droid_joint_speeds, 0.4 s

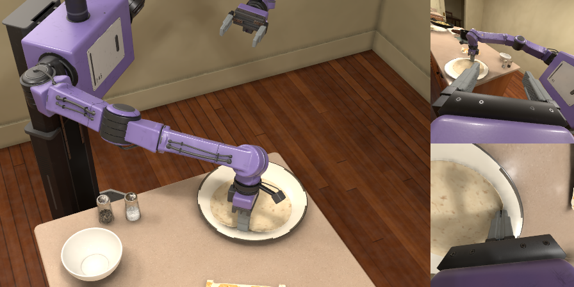R joints 97 20 60 36 77 97 -19, 684 -311 28, 2 -18 -98, 7 -98 18, 2. L joints 143 57 28 100 49 -79 103, 491 163 282, -3 -100 -7, -99 2 12, 94. Torso joints 762. Camera 1000 -1314 1311, -27 68 -69, 93 37 0

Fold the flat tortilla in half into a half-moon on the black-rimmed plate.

[0.02, 0.00, 0.00, 0.02, 0.00, 0.02, 0.00, 1.00, 0.00, 0.00, 0.00, 0.00, 0.00, 0.00, 0.00, 0.00, 0.000]
